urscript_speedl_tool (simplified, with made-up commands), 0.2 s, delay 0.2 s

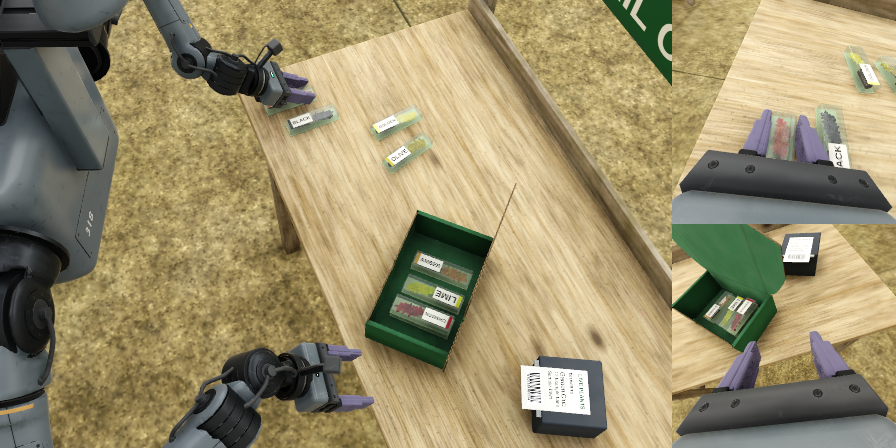R 11 1128 335, 72 67 17, 23 0 -97, 70. L -97 1265 1043, 74 61 29, 36 0 -93, 36. Base. Camera 1289, -2 88 48, 100 2 0

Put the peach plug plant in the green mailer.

right: speedl(in_tool([0.000, 0.000, 0.000, 0.00, 0.00, 0.00]), a=5)
right: rq_move(65)
left: speedl(in_tool([0.101, 0.045, -0.073, -0.07, 0.00, 0.06]), a=5)
left: rq_move(166)
set_base([0.000, 0.000, 0.00])
